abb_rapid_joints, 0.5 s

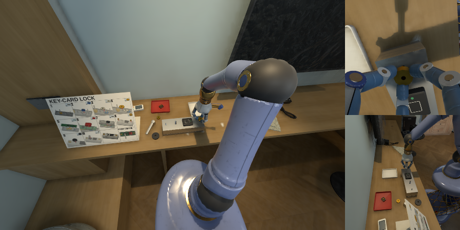R joints 32 21 24 115 -13 46 -135, 455 -85 95, 0 -1 -100, -69 72 -1, 21, tips 0 -17 146, 17 10 146, -16 9 147. Torso joints 433. Camera 16 142 701, 62 -8 -78, -12 -99 0
MoveAbsJ [31.9,21.1,23.7,115.0,-12.5,46.1,-134.7], vmax, fine, tool0;
g_MoveTo 20.5;
Set_thumb [0.0,-17.4,146.5];
Set_index [16.9,9.6,146.4];
Set_middle [-15.6,8.9,146.5];
Set_torso [432.9];

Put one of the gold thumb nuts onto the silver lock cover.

MoveAbsJ [31.4,22.4,23.2,115.6,-13.4,44.4,-133.9], vmax, fine, tool0;
g_MoveTo 5.6;
Set_thumb [0.0,-10.2,143.4];
Set_index [6.8,3.6,141.4];
Set_middle [-6.2,3.8,142.2];
